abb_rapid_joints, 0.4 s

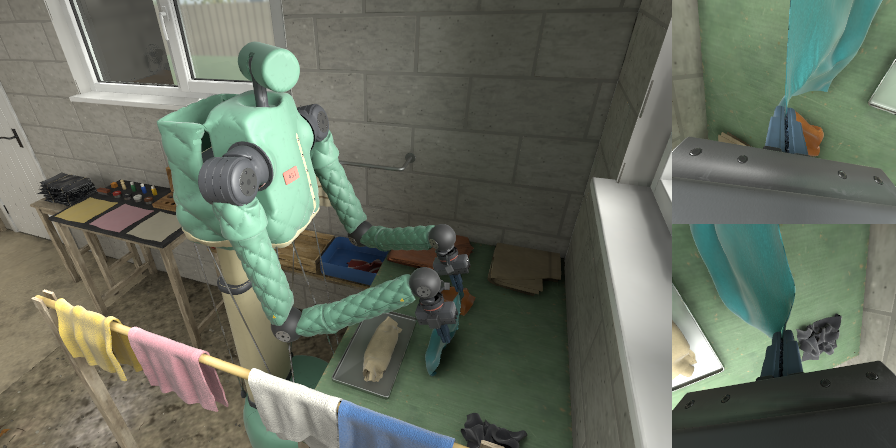R joints 7 -2 -10 116 -4 -102 -82, 686 -144 1008, 36 0 -93, 93 0 36, 2. L joints 14 13 -27 115 8 -102 -60, 688 99 1007, 36 0 -93, -93 0 -36, 2. Torso joints 944. Base. Camera 769 -1052 1974, -36 77 -53, 92 39 -6
T_ROB_R: MoveAbsJ [7.1,-1.8,-9.9,116.2,-4.2,-102.3,-81.6], vmax, fine, tool0;
T_ROB_R: g_MoveTo 1.9;
T_ROB_L: MoveAbsJ [14.0,12.9,-27.2,114.7,8.2,-102.0,-59.6], vmax, fine, tool0;
T_ROB_L: g_MoveTo 1.9;
Set_torso [943.8];
Set_base [0.0,0.0,0.0];

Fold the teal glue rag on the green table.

T_ROB_R: MoveAbsJ [9.9,-2.4,-8.9,109.8,-3.7,-101.4,-82.2], vmax, fine, tool0;
T_ROB_R: g_MoveTo 3.9;
T_ROB_L: MoveAbsJ [16.4,12.0,-26.9,108.2,10.2,-100.6,-61.0], vmax, fine, tool0;
T_ROB_L: g_MoveTo 3.9;
